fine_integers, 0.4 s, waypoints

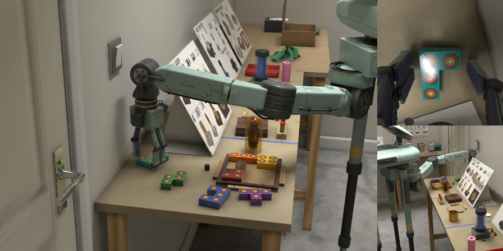R 860 58 33, 0 0 -100, 68 -74 0, 73. Base. Camera 1008 1533 680, -17 -92 -35, -98 18 0
85981,5790,3347,-29245,-11363,32,7260,0,0,0

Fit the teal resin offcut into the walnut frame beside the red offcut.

85949,5784,2871,-29248,-11364,13,4455,-6,-2,0
